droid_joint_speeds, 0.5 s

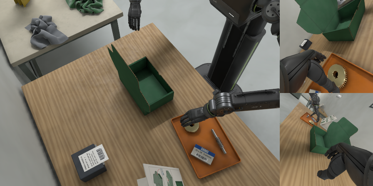R joints 46 84 -63 119 -78 36 146, 431 -269 954, 9 11 -99, 57 81 14, 46, tips 12 10 105, 17 69 105, 3 68 105, -11 69 102, -23 71 91. L joints 36 70 -58 106 64 -39 6, 484 298 857, 0 1 -100, -87 50 1, 81, tips 12 10 103, 18 -89 104, 3 -89 105, -11 -90 102, -24 -88 86. Torso joints 754. Base. Camera 864 566 1872, -21 -45 -87, -85 52 -6

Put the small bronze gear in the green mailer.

[0.00, 0.00, 0.00, 0.00, 0.00, 0.00, 0.00, 0.43, 0.000, 0.000, 0.000, 0.000, 0.000, 0.000, 0.000, 0.000, 0.000, 0.000, 0.000, 0.000, 0.000, 0.000, 0.000, -0.11, -0.14, -0.05, -0.21, -0.08, 0.17, -0.07, 0.00, 0.000, 0.000, 0.000, 0.000, 0.000, 0.000, 0.000, 0.000, 0.000, 0.000, 0.000, 0.000, 0.000, 0.000, 0.000, 0.000, 0.000, 0.000, 0.000]
